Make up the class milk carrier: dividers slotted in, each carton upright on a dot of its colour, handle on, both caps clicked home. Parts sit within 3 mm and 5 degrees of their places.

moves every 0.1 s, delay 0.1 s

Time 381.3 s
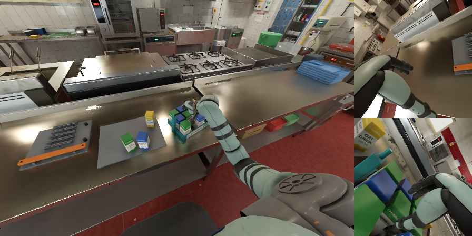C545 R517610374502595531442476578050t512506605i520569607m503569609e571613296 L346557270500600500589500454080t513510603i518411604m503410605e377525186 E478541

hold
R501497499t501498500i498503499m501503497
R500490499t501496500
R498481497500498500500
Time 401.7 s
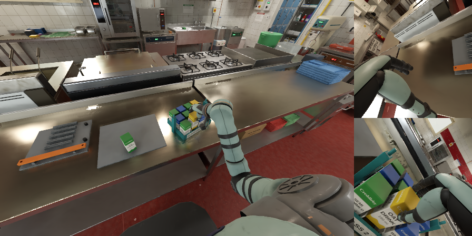C545 R525609363499595530442475578040t513517606i519568607m502569608e567620285 L346557270500600500589500454080t513510603i518411604m503410605e377525186 E478541

R501514498
R501511498
R501507499
hold
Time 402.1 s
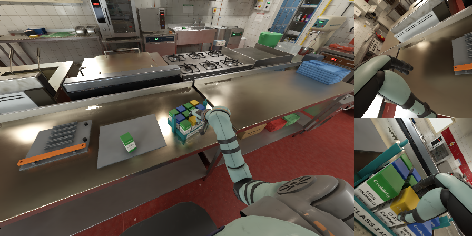C545 R525616363499595530442475578040t513517606i519568607m502569608e568622280 L346557270500600500589500454080t513510603i518411604m503410605e377525186 E478541

R501500499
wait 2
Rt499494499i500499500m500499500
Rt499490499i500499500m500499500
Rt499488499i500499500m500499500
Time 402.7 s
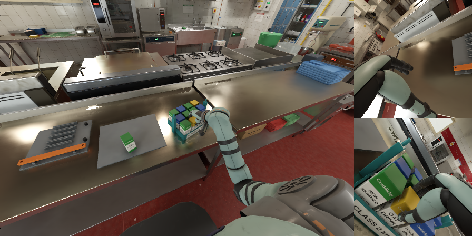C545 R525617363499595530442475577041t512516606i519569607m502569608e569622280 L346557270500600500589500454080t513510603i518411604m503410605e377525186 E478541

Rt499487498i500501500m500501500
Rt500495499i500501500m500501500
Rt500500499i500499500m500499500
Rt500503501i500499500m500499500
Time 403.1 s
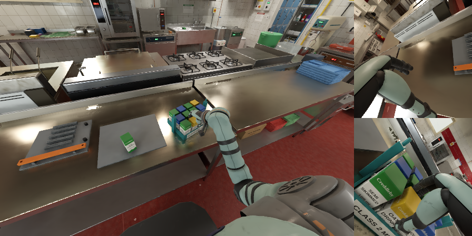C545 R525617363499595530442475577054t511502605i519569607m502570608e569622280 L346557270500600500589500454080t513510603i518411604m503410605e377525186 E478541

hold
hold
Rt500501500
hold
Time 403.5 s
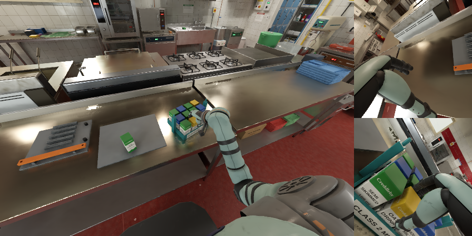C545 R525617363499595530442475577051t511506605i519569607m502570608e569622280 L346557270500600500589500454080t513510603i518411604m503410605e377525186 E478541

hold
R501493500
R501487500
R501485499
R501486499
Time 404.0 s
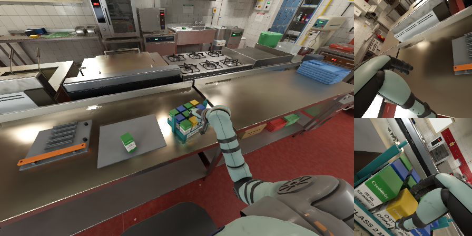C545 R525613363499595530442475577051t511506605i519569607m502569608e568621281 L346557270500600500589500454080t513510603i518411604m503410605e377525186 E478541

R502491499
Rt500504500
Rt501506500
Rt501507499
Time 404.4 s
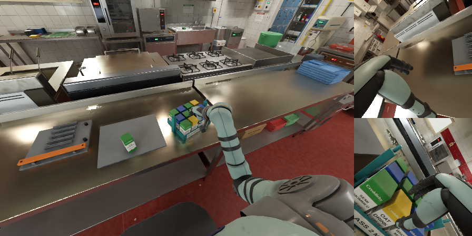C545 R525611363499595530442475577049t511507605i519569607m502569608e568621283 L346557270500600500589500454080t513510603i518411604m503410605e377525186 E478541

R501498500t501498499i499504498m501503497
R500491500
R498482498i499503499
R489474495
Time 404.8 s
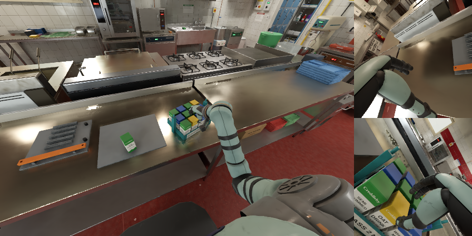C545 R525608363499595530442475577051t512508604i518571605m503571606e568620285 L346557270500600500589500454080t513510603i518411604m503410605e377525186 E478541

R479469491500499500500e477493520
R468477487
R459488484499499499500
R455495483499498499500e478497507
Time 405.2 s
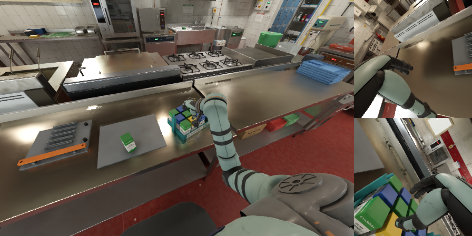C545 R513598358499595530441475577052t512507604i518572606m503572605e559618291 L346557270500600500589500454080t513510603i518411604m503410605e377525186 E478541

R455498482e485496507
R456499482500498500500e487494509
R456499483e486492512
R456499483499498500500e486489515
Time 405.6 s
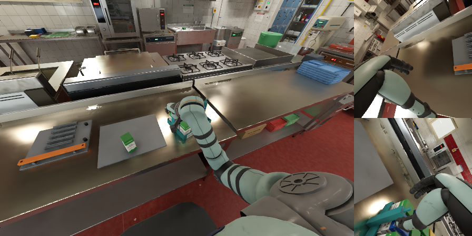C545 R493598350500595530439477576052t512507604i518572606m503572605e550616295 L347557270500600500589500454080t513510603i518411604m503410605e377525186 E478541

R456499482e485487517
R456498482499498500500e482485516
R455498482e481482518
R455498482499498501500e482477521
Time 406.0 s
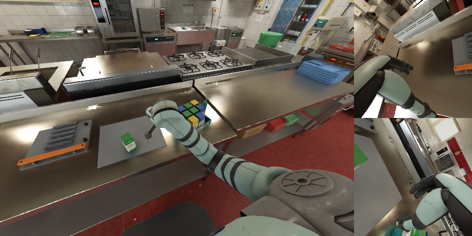C545 R473598342501596529437478575052t512507604i518572606m503572605e543611301 L347557270500600500589500454080t513510603i518411604m503410605e377525186 E478541

R456499483499498500500e480475521
R457501483499498500500e477475518
R459504484e478474516
R466514487e484479512
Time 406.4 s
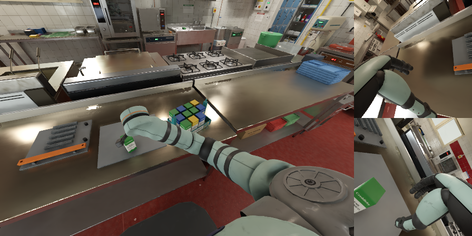C545 R453599335501596528436479574052t512507604i518572606m503572605e533600310 L347557270500600500589500454080t513510603i518411604m503410605e377525186 E478541

R474523490499498501500e490490503
R486523494e496499498
R497518497e502503498
R501510499e502502500
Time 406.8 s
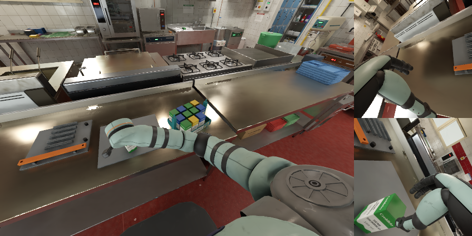C545 R443608331501596528435479573052t512507604i518572606m503572605e528595312 L347557270500600500589500454080t513510603i518411604m503410605e377525186 E478541

R502502499500500500500
hold
hold
R501505499500499500500
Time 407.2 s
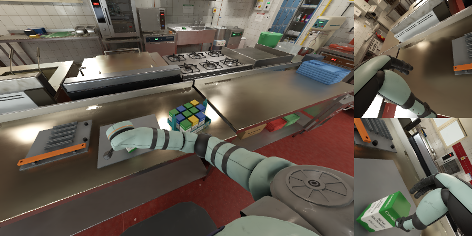C545 R443610331501596528435479573052t512507604i518572606m503572605e529596311 L347557270500600500589500454080t513510603i518411604m503410605e377525186 E478541

R501511499
R502513499500499500500
R502512499
R501506500
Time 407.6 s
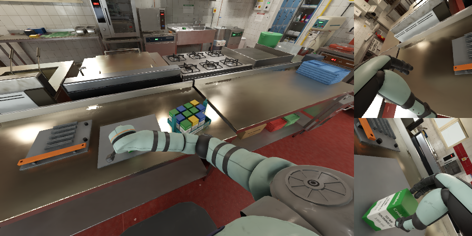C545 R443615330500596528434479572052t512507604i518572606m503572605e530597311 L347557270500600500589500454080t513510603i518411604m503410605e377525186 E478541

R501501500
hold
hold
Rt502508500i500494500m500493500
Rt501511501i501494501m500496502
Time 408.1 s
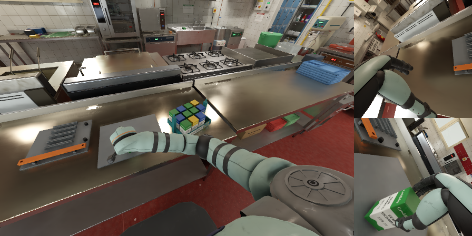C545 R443617331500596528434479572052t512507604i518572606m503572605e530597311 L347557270500600500589500454080t513510603i518411604m503410605e377525186 E478541

Rt501510501m500496502
Rt501511500i501496501m500496501
Rt501514499i500495500m500495501
Ri500494500
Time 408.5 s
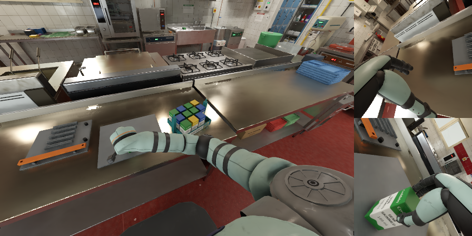C545 R443616331500596528434479572041t514514605i519568607m503568607e530597311 L347557270500600500589500454080t513510603i518411604m503410605e377525186 E478541

Rt500514499
hold
Rt499514498
Rt499514498
hold
